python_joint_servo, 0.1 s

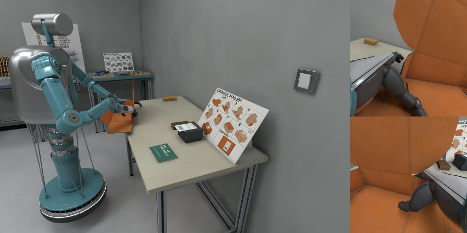R joints 22 42 -46 117 15 -45 86, 462 -99 835, 12 65 -75, 98 -18 0, 48, tips 15 17 124, 21 80 126, 4 80 126. L joints 35 41 -68 84 51 13 63, 507 93 801, 15 -90 -40, -98 -9 -17, 96, tips 15 37 105, 22 -130 107, 4 -130 108. Torso joints 300. Base. Camera 310 -1383 1366, 33 86 -40, 93 -36 1
right.servo_j([0.389, 0.728, -0.809, 2.042, 0.265, -0.784, 1.501])
right.gripper.move(0.048)
right.move_thumb(0.015, 0.017, 0.124)
right.move_index(0.021, 0.080, 0.126)
right.move_middle(0.004, 0.080, 0.126)
left.servo_j([0.615, 0.722, -1.193, 1.468, 0.885, 0.232, 1.098])
left.gripper.move(0.096)
left.move_thumb(0.015, 0.037, 0.105)
left.move_index(0.022, -0.130, 0.107)
left.move_middle(0.004, -0.130, 0.108)
torso.move(0.300)
base.move(0.000, 0.000, 0.000)

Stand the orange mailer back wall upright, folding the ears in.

right.servo_j([0.403, 0.576, -0.813, 2.018, 0.156, -0.913, 1.540])
right.gripper.move(0.034)
right.move_thumb(0.016, 0.017, 0.124)
right.move_index(0.021, 0.074, 0.126)
right.move_middle(0.004, 0.077, 0.126)
left.servo_j([0.592, 0.689, -1.182, 1.430, 0.866, 0.272, 1.063])
left.move_thumb(0.000, 0.032, 0.108)
